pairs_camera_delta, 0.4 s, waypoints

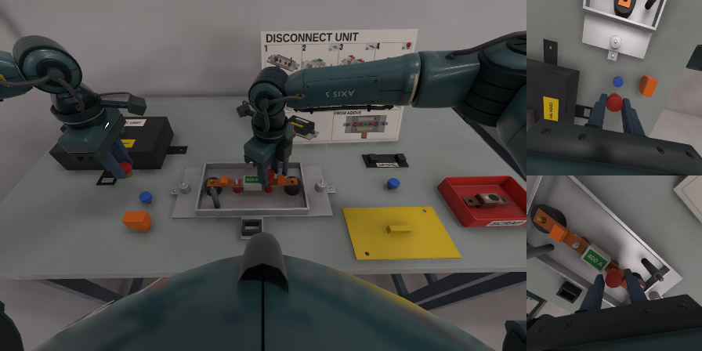R 15 -3 523, 1 65 76, 60 -61 52, 36. L -296 -18 464, 0 64 77, 3 76 -64, 26. Base. Head 0 50. Camera 458, 0 -64 -77

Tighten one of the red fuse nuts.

R: position x=+0 y=+0 z=+0 rotation rx=-0.1 ry=-5.7 rz=-6.7 grip=-20 | L: position x=+0 y=+0 z=+0 grip=-9 | base forward=+1 left=+0 turn_left=+0.0
